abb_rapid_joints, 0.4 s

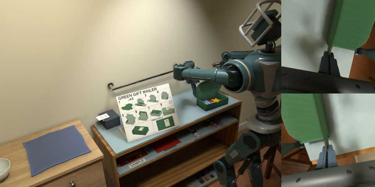R joints 68 39 -76 92 84 -83 -37, 481 -149 904, -6 21 -97, 100 -6 -7, 2. L joints 85 30 -99 84 98 -72 -43, 498 102 906, -8 -20 -98, -100 7 7, 2. Torso joints 425. Base. Camera -776 1234 1765, 79 -42 -46, -50 -86 -7
T_ROB_R: MoveAbsJ [68.1,39.4,-75.8,91.6,83.9,-83.1,-36.7], vmax, fine, tool0;
T_ROB_R: g_MoveTo 2.5;
T_ROB_L: MoveAbsJ [85.0,30.4,-99.2,83.5,98.3,-71.5,-42.6], vmax, fine, tool0;
T_ROB_L: g_MoveTo 2.0;
Set_torso [424.8];
Set_base [0.0,0.0,0.0];

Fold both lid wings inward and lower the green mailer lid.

T_ROB_R: MoveAbsJ [66.6,42.2,-75.3,99.9,77.8,-80.7,-13.4], vmax, fine, tool0;
T_ROB_R: g_MoveTo 3.7;
T_ROB_L: MoveAbsJ [86.3,33.4,-100.9,92.1,92.3,-67.1,-18.3], vmax, fine, tool0;
T_ROB_L: g_MoveTo 3.5;
Set_torso [423.7];
Set_base [0.0,0.2,0.0];
